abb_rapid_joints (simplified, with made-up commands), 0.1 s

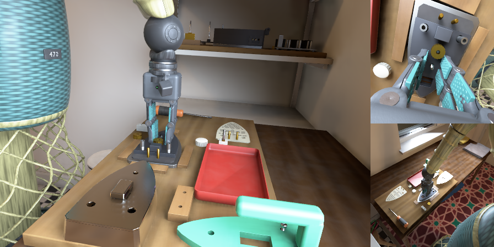R joints 142 -2 21 126 -34 -21 129, 562 -49 58, 1 -1 -100, -98 -20 0, 27. Torso joints 548. Camera 798 -593 280, -29 90 -31, 94 32 5
MoveAbsJ [142.3,-2.0,21.5,125.7,-34.4,-21.4,129.5], v10, fine, tool0;
g_MoveTo 26.6;
Set_torso [547.9];

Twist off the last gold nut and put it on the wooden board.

MoveAbsJ [142.2,-0.6,20.4,125.6,-34.9,-21.7,128.2], v80, fine, tool0;
